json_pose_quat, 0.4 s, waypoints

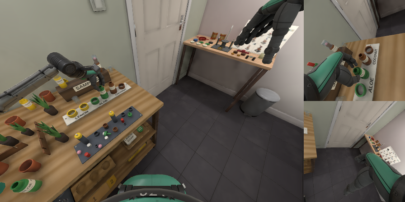R 425 -275 349, 0 -1 -100, 100 0 0, 96, tips 15 -12 123, 21 106 124, 4 106 125, -13 107 122, -28 104 102. L 568 290 91, 1 0 -100, -100 6 -1, 30, tips 15 -25 124, 24 -69 125, 6 -71 125, -10 -43 56, -22 -42 50. Base. Head 0 42. Camera 133 0 463, 66 0 -75, 0 -100 0
{"right": {"position": [0.425, -0.275, 0.349], "rotation": [0.001, 0.707, 0.707, -0.005], "gripper": 0.096, "thumb": [0.015, -0.012, 0.123], "index": [0.021, 0.106, 0.124], "middle": [0.004, 0.106, 0.125], "ring": [-0.013, 0.107, 0.122], "little": [-0.028, 0.104, 0.102]}, "left": {"position": [0.568, 0.290, 0.091], "rotation": [0.005, -0.687, 0.726, -0.004], "gripper": 0.030, "thumb": [0.015, -0.025, 0.124], "index": [0.024, -0.069, 0.125], "middle": [0.006, -0.071, 0.125], "ring": [-0.010, -0.043, 0.056], "little": [-0.022, -0.042, 0.050]}, "base": [0.000, 0.000, 0.000], "head": [0.000, 0.733]}

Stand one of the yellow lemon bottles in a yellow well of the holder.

{"right": {"position": [0.424, -0.275, 0.350], "rotation": [0.000, 0.707, 0.707, 0.000]}, "left": {"position": [0.578, 0.330, 0.171], "rotation": [0.001, -0.683, 0.730, 0.000], "gripper": 0.045, "thumb": [0.015, -0.016, 0.124], "index": [0.024, -0.077, 0.125], "middle": [0.006, -0.077, 0.125], "ring": [-0.010, -0.040, 0.062], "little": [-0.022, -0.039, 0.055]}, "base": [0.000, 0.000, -0.001]}
